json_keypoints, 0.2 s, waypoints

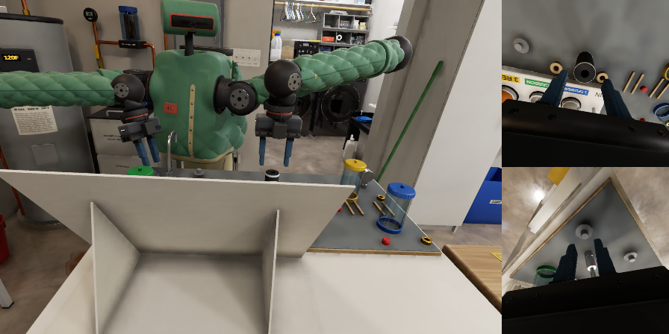R 492 75 972, 8 29 -95, -97 26 0, 28. L 491 445 1031, 0 0 -100, -26 97 0, 54. Base. Camera 1135 521 1314, -88 -19 -43, -24 97 6
{"right": {"points": [482.2, 39.6, 1085.9, 515.3, 68.5, 971.7, 468.9, 81.0, 971.5]}, "left": {"points": [490.8, 445.0, 1151.5, 481.5, 481.1, 1031.5, 500.6, 409.6, 1031.4]}, "base": [0.0, 0.0, 0.000]}

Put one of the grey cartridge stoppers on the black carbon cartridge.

{"right": {"points": [481.9, 39.8, 1086.2, 515.0, 68.6, 971.9, 468.6, 81.1, 971.7]}, "left": {"points": [491.9, 444.8, 1136.8, 482.6, 480.9, 1016.9, 501.7, 409.3, 1016.8]}}
